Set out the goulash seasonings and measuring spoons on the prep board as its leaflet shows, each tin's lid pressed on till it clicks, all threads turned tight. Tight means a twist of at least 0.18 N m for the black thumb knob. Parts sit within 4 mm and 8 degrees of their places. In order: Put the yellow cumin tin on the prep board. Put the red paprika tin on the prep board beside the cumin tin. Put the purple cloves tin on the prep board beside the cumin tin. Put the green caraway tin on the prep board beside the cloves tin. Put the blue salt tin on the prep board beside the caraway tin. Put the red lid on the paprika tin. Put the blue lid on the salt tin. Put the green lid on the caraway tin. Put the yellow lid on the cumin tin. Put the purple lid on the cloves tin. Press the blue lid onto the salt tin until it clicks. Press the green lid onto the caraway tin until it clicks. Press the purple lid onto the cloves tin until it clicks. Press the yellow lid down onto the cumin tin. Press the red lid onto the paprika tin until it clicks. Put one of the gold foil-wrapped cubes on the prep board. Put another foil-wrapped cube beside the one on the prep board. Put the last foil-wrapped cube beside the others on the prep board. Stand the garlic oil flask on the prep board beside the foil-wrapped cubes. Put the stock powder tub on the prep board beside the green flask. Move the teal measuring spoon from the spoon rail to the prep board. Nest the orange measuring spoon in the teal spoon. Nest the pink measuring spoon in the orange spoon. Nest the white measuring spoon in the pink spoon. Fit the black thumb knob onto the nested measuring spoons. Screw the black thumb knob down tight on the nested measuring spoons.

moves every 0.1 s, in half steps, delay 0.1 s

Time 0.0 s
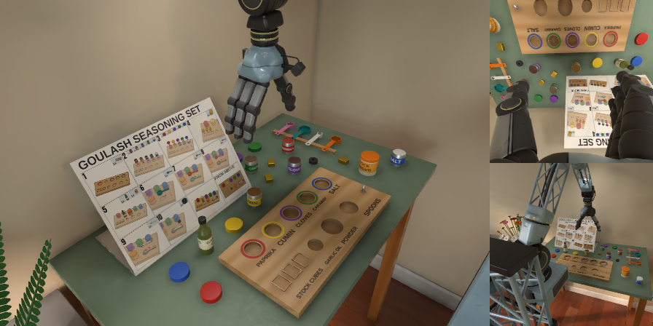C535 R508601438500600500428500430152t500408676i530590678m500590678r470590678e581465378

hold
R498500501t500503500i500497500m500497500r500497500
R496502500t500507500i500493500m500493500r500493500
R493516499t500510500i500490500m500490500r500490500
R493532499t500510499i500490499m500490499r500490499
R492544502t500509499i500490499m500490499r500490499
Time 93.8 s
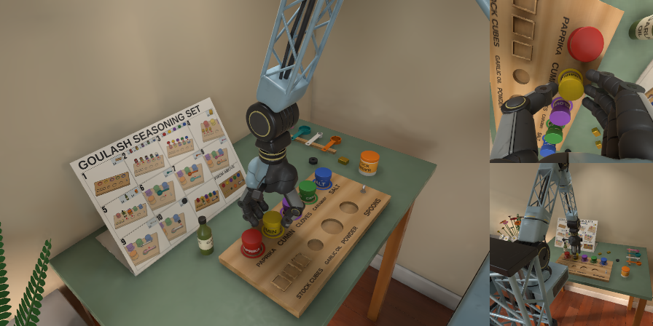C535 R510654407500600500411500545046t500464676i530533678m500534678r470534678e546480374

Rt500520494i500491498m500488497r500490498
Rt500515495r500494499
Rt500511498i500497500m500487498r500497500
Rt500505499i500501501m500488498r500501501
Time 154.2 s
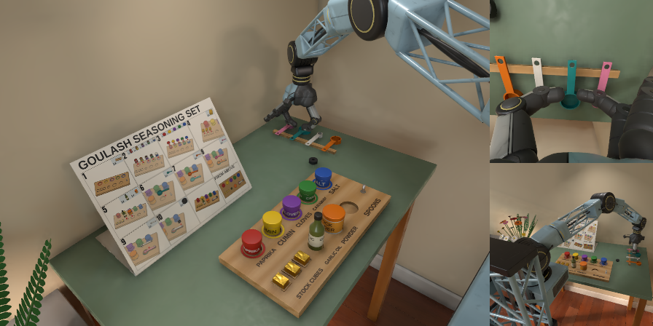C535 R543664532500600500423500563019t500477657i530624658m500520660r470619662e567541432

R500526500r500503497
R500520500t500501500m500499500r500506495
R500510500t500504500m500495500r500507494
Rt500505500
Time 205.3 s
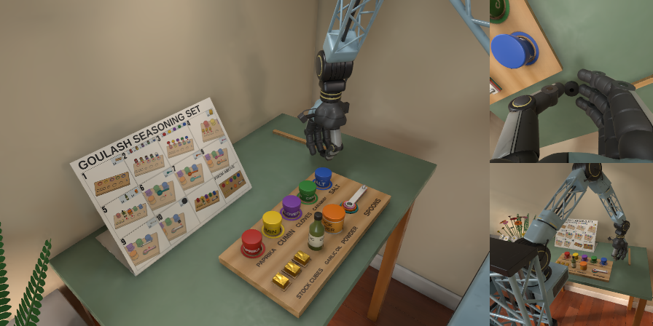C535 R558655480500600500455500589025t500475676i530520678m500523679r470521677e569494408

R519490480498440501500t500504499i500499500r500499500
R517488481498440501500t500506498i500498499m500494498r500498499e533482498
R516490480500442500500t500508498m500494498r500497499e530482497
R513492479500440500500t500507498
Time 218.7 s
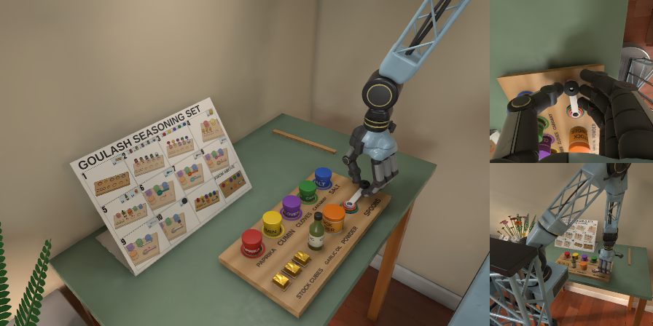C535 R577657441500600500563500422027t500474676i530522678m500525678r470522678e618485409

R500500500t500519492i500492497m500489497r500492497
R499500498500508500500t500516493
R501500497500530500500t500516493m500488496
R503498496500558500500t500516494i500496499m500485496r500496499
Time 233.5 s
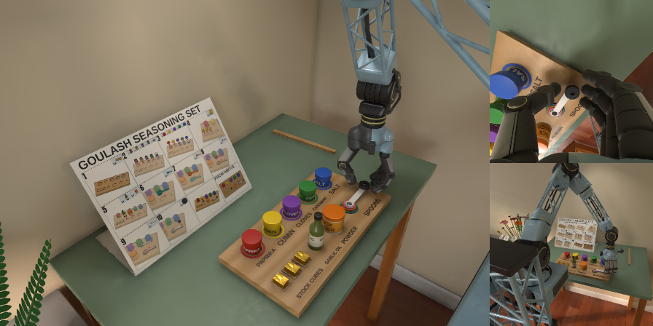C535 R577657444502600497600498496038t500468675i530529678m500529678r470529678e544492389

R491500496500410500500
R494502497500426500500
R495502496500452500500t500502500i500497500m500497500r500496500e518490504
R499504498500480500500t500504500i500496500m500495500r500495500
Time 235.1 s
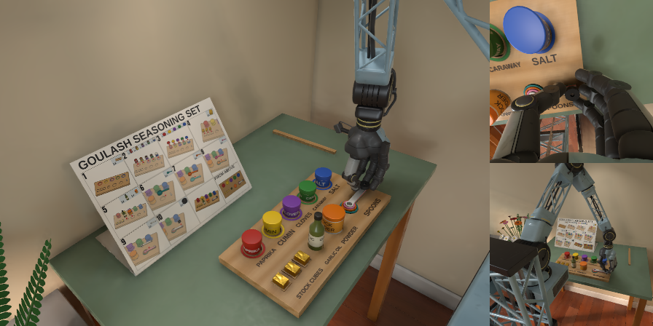C535 R575658443504600499581498559022t500478677i530514678m500524678r470514679e551488391

Rt500508499
Rt500505498i500499500m500499500r500495498
Rt500513494i500497498m500494498r500490496
Rt500523489i500492495m500489496r500485493
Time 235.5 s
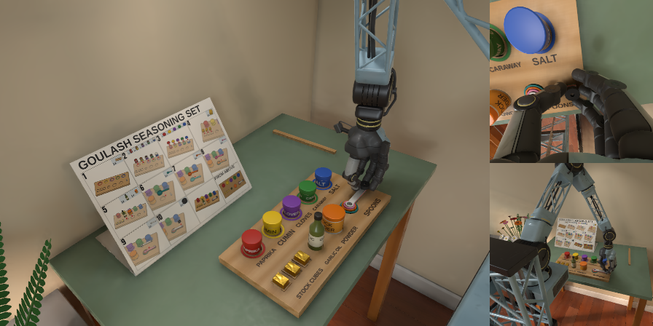C535 R575658443504600499581498559021t500480677i530509678m500524678r470513680e551488391

R502502499500502500500t500529485i500488494m500485495r500481491
R504500500500520500500i500491496
R505500502500542500500t500526487
R508500502500564500500
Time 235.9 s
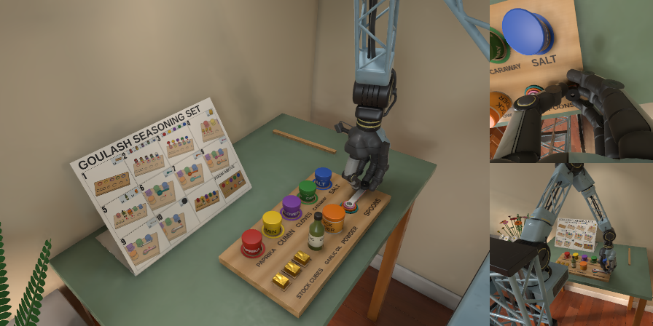C535 R575658443503600499586498550016t500483676i530499673m500522678r470512679e549489391

R508498502500578500500
R510500501500586500500
R512500500500584500500e461528492
R511498499500572500500e467524493
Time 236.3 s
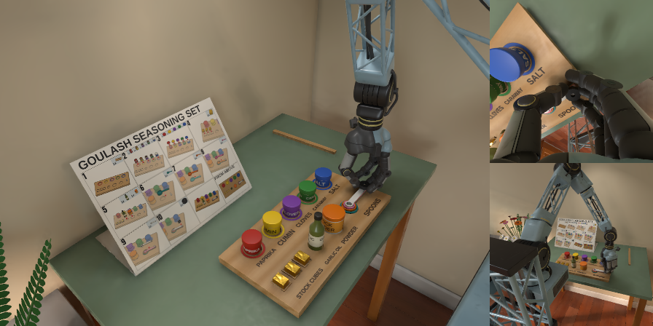C535 R577658444502600497600498495016t500483676i530498672m500522678r470512679e542494389

R508500498500558500500t500520491m500489496r500486494e477516497
R506500499500534500500t500507497m500496499r500495498
Rt500499500m500501500r500499500
R502500499500504500500i500501500r500500499
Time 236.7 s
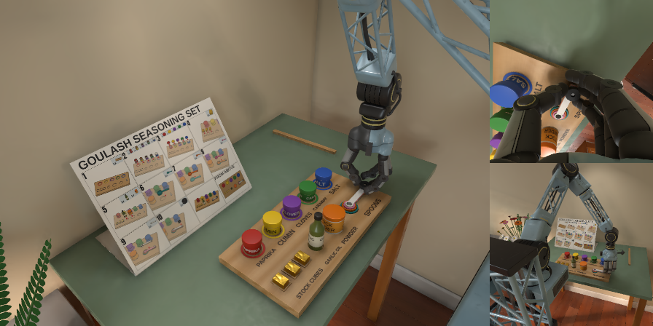C535 R578658444501600496593498463018t500481676i530498672m500522678r470513679e539496388

Ri500502500m500501500r500500499
R500500500t500501499m500501500r500501499
Rt500499499i500504500m500503500r500502500
Rt500494499i500512503m500508500r500508500
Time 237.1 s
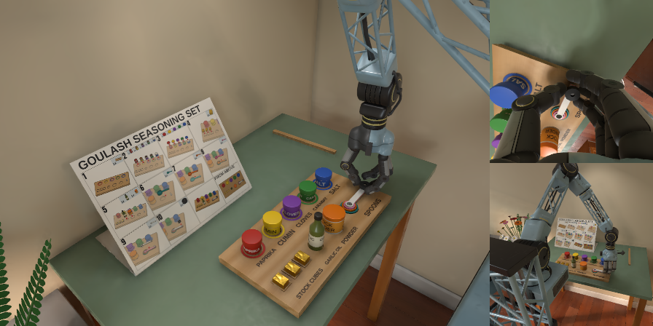C535 R578658444501600496593498462023t500479676i530500672m500525678r470515679e539496388

Rt500490499i500521504m500512500r500515499
Rt500489500i500522504m500509500r500513499
Rt500494500i500518503m500504500r500507499
Rr500502500
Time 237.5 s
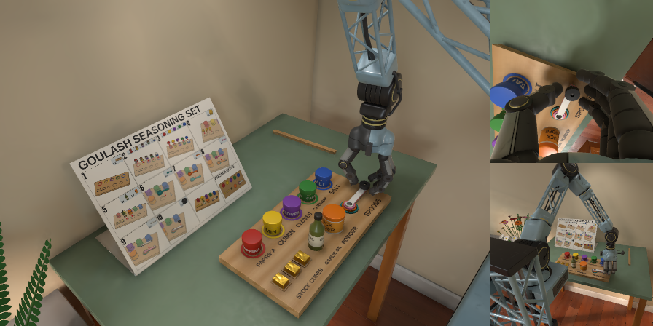C535 R578658444501600496592498462043t500469676i530522677m500535678r470528678e539496388

R500500500500496500500t500501500m500498500
R498498501500478500500m500497500
R496496500500458500500i500502500m500497500
R495496498500438500500m500497500
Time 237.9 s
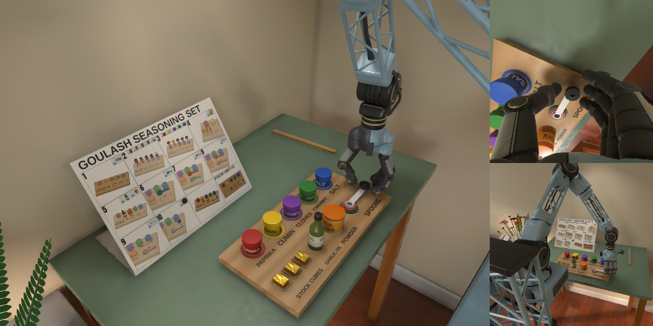C535 R577658444502600497597498477040t500470675i530527678m500533678r470529678e540495389

R492498498500422500500m500497500
R492500498500416500500m500497500
R494500497500418500500m500497500
R495500496500430500500
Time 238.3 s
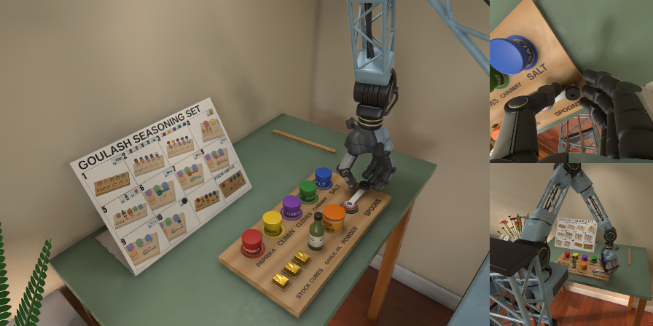C535 R576658444503600498593497537036t500470675i530528678m500529678r470529678e547490390

R496502497500448500500t500501500i500499500r500498500
R499502498500472500500t500504500i500496500m500496500r500495500
Rm500495500
Rt500504500i500496500r500495500
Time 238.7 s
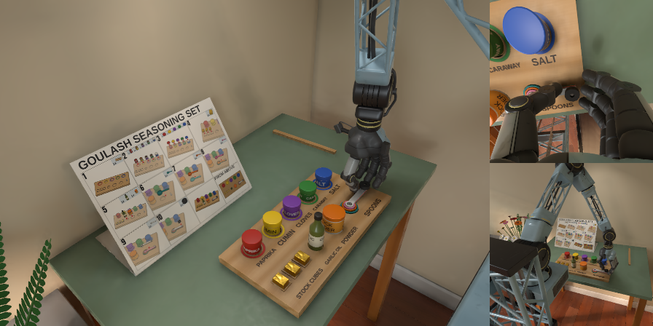C535 R575658443504600499581497559030t500472675i530526678m500526678r470525678e551488391

Rt500504500i500496500m500495500r500495500
R500500500500500500500t500504500i500496500m500495500r500495500
Rt500504500i500496500r500495500
Rt500504501i500496501m500501500r500495500
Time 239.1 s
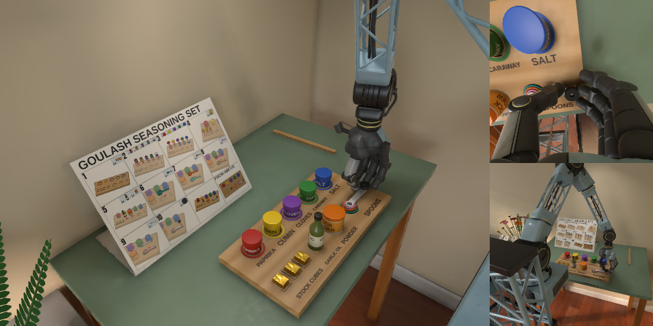C535 R575658443504600499581497559022t500477675i530521678m500522678r470519678e551488391

Rt500504501i500496501r500495500
Rt500504500i500496500r500495500
Rt500506500i500494500r500500499
Rt500502500i500494500
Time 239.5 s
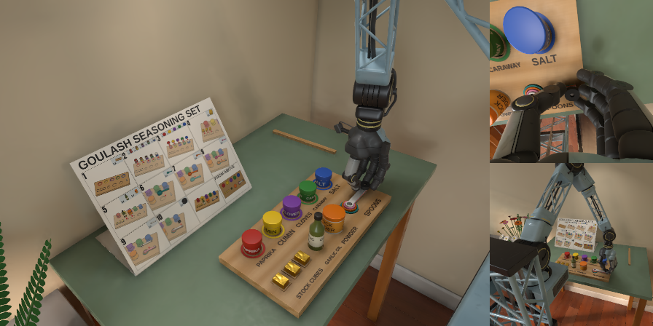C535 R575658443504600499581497559021t500479676i530516678m500524678r470517679e551488391

Ri500495500
Ri500494500r500499500
Ri500494500r500500501
Rt500506498i500498499m500497499r500498500
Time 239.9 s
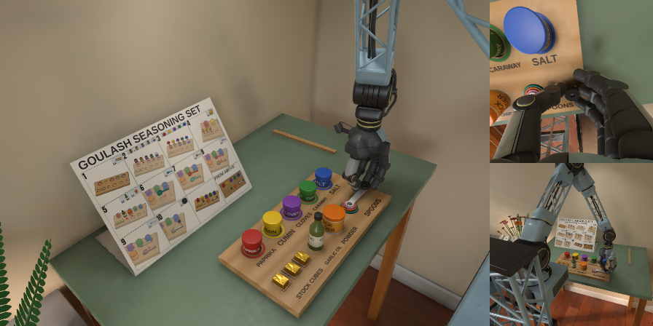C535 R575658443504600499581497559021t500480677i530510679m500524678r470518678e551488391

Rt500516493i500495496m500492497r500493497
Rt500525488i500491495m500487496r500488495
R502500499500502500500t500527486i500490495m500486495r500486494
R504498503500520500500t500525488e484510495
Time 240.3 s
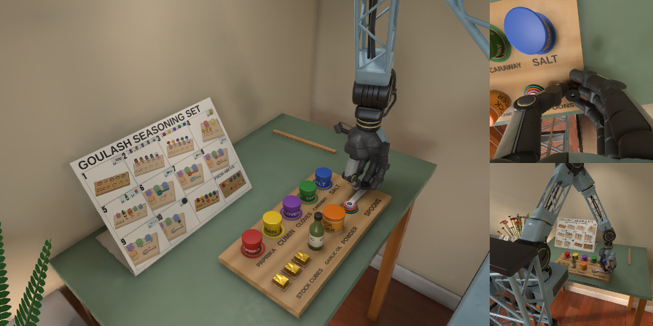C535 R575658443504600499581498558016t500484675i530501674m500523678r470517678e551488391

R506498503500542500500m500485495
R509498504500564500500
R512498505500580500500
R511498503500586500500
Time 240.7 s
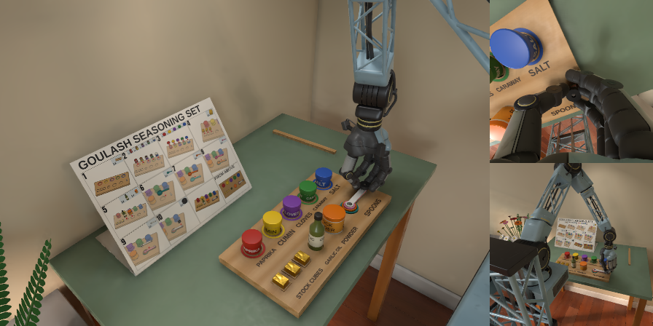C535 R576658444503600498598498519015t500484675i530498672m500522678r470517678e545492390

R512498500500586500500
R508498498498574501500t500520490m500489496r500482493
R504500495498556501500r500478492
R500500496500532500500i500499500r500475491
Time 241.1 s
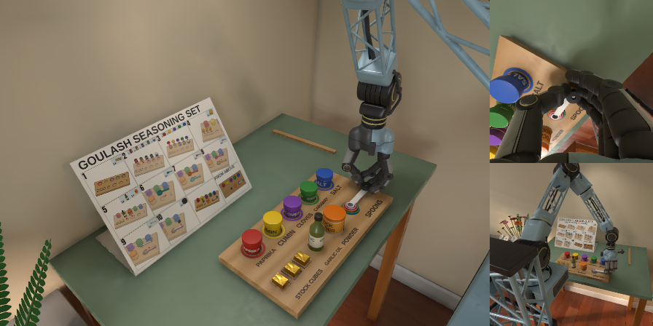C535 R578658445501600496595498468006t500488674i530498672m500517677r470523679e540496389

R496500493500514500500
Rm500493498r500473490
Rt500520490m500492497r500480494
hold
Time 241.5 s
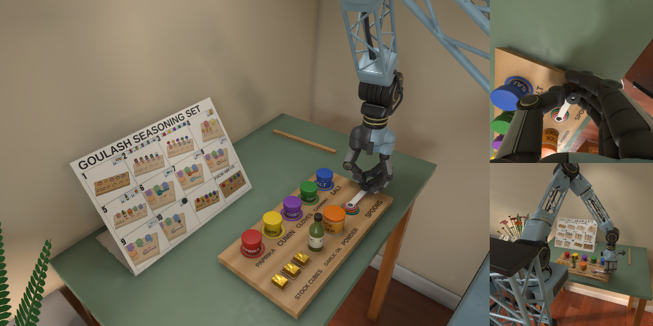C535 R579658445501600496593498463002t500490673i530497672m500516677r470523679e540496389

Rt500519490
Rt500509494i500507502m500497498r500485495
Rt500492501i500520505m500505501r500496498
Rt500480503i500521505m500511502r500503499
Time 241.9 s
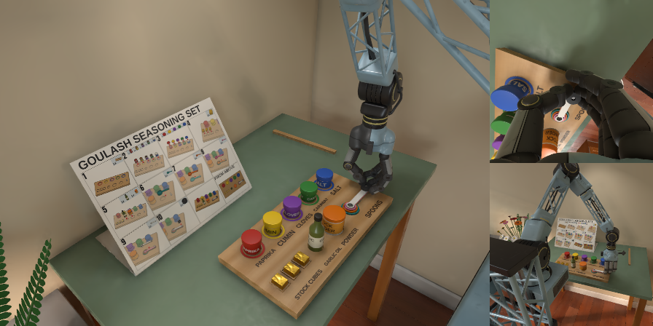C535 R579658445501600496593497463003t500490673i530504674m500517677r470524679e539496389

Rt500479503i500522503m500512501r500504499
Rt500480503i500515502m500512501
Rt500491501m500509501r500502499
Rt500497501m500503501r500501500
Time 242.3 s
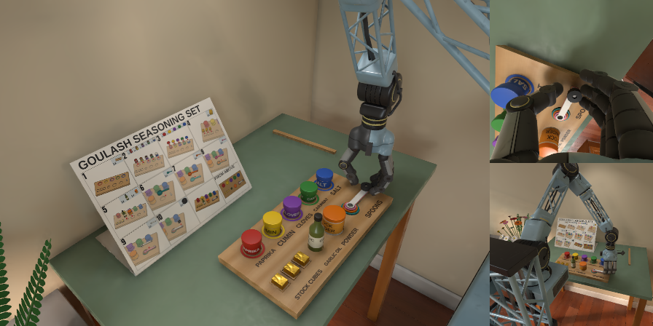C535 R578658444501600496593498462037t500469676i530526678m500529678r470528678e539496389

R501496502t500499500i500504500m500501500r500502500
R500480500t500496500i500506500m500502500r500505500e494492485
R500464500t500493500i500508500m500505500r500507500
R499448498m500505500
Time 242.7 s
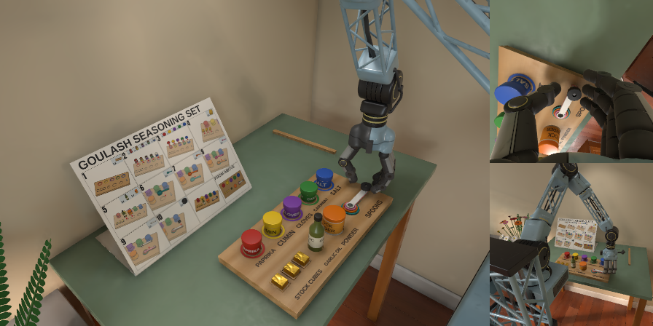C535 R578654444501600496593498462043t500466676i530532678m500532678r470532678e539494386

R500436500
R500422500
R500414500
R500412500
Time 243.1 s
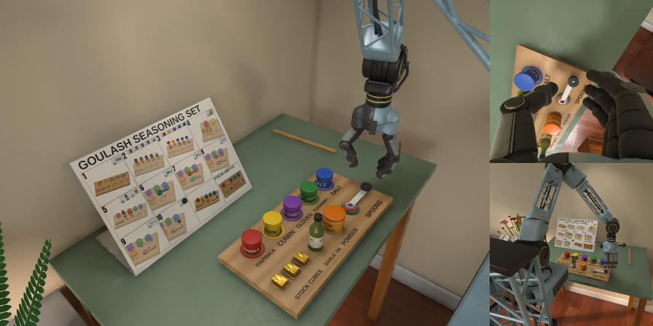C535 R578638444501600497593498462050t500462676i530535678m500535678r470535678e541484376

R500416500
R500426500e506470453
R500436500
R498448501
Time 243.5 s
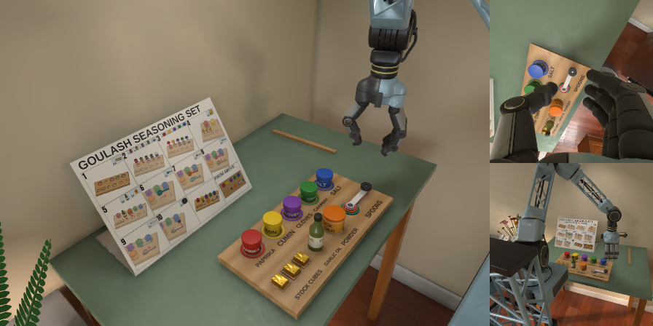C535 R578622444501600497592498462050t500462676i530535678m500535678r470535678e544476365

R501458502
R501476502
hold
hold
